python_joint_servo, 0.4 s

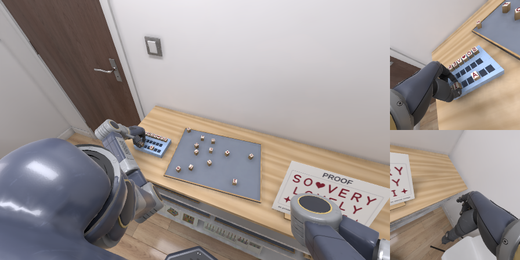R joints -13 59 71 127 -42 -99 -45, 334 -444 257, 0 0 -100, 68 -73 0, 72, tips 15 -12 123, 15 106 124, 6 44 75, -10 40 66, -22 39 60. L joints 40 23 28 80 20 -80 -57, 388 550 47, 0 1 -100, -98 -20 0, 7, tips 15 -31 125, 16 -61 126, 6 -44 65, -10 -42 57, -22 -41 52. Torso joints 640. Base. Head 32 47. Camera 101 43 701, 58 36 -73, 53 -85 0
right.servo_j([-0.231, 1.022, 1.238, 2.222, -0.741, -1.723, -0.793])
right.gripper.move(0.072)
right.move_thumb(0.015, -0.012, 0.123)
right.move_index(0.015, 0.106, 0.124)
right.move_middle(0.006, 0.044, 0.075)
right.move_ring(-0.010, 0.040, 0.066)
right.move_little(-0.022, 0.039, 0.060)
left.servo_j([0.694, 0.409, 0.490, 1.399, 0.345, -1.388, -0.986])
left.gripper.move(0.007)
left.move_thumb(0.015, -0.031, 0.125)
left.move_index(0.016, -0.061, 0.126)
left.move_middle(0.006, -0.044, 0.065)
left.move_ring(-0.010, -0.042, 0.057)
left.move_little(-0.022, -0.041, 0.052)
torso.move(0.640)
base.move(0.000, 0.000, 0.000)
head.move(0.560, 0.821)

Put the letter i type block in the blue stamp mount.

right.move_index(0.016, 0.106, 0.124)
right.move_ring(-0.010, 0.041, 0.067)
right.move_little(-0.021, 0.040, 0.061)
left.gripper.move(0.015)
left.move_thumb(0.015, -0.026, 0.125)
left.move_index(0.014, -0.066, 0.126)
left.move_middle(0.006, -0.044, 0.068)
left.move_ring(-0.010, -0.042, 0.059)
left.move_little(-0.022, -0.041, 0.055)
